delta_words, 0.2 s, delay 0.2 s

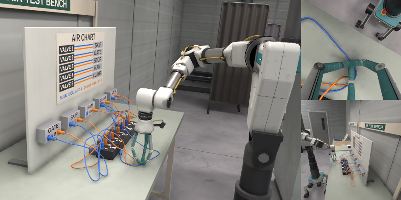R 8 594 1146, 0 100 0, -26 0 -97, 0, tips 0 -3 200, 5 4 201, -4 3 201. Base. Camera 607, 2 26 97, 100 -7 0

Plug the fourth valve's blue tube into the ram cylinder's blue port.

R up 13 away 1 tipaway 0 open 37t500522490i472483485m527483485 B500500500
